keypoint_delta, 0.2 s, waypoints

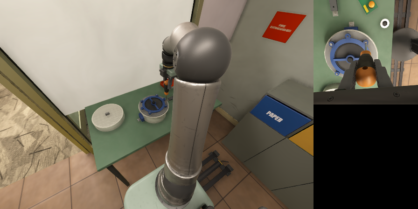R 63 423 556, 0 100 0, 53 0 -85, 31. Base. Camera 723, 0 73 68, 100 0 0

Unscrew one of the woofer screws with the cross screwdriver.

R500500501525500498475500502
